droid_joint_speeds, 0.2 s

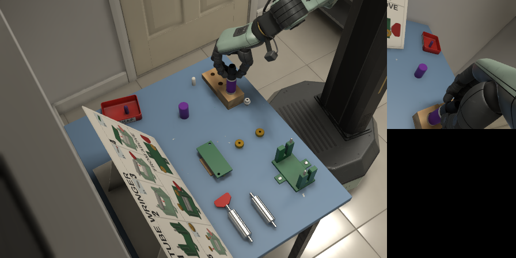R joints -31 6 105 -35 -97 64, 540 150 126, 1 1 -100, 75 -66 0, 19, tips 18 36 148, 30 73 149, 8 75 149, -13 52 67. Torso joints 832. Base. Camera 900 868 1036, -17 -53 -83, -93 37 -4

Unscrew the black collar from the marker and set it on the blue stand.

[-0.11, 0.38, -0.49, -0.27, -0.76, 1.24, 0.97, 0.000, 0.000, 0.000, 0.000, 0.000, 0.000, 0.000, 0.000, 0.000, 0.000, 0.000, 0.000, 0.000, 0.000, 0.000, 0.00]
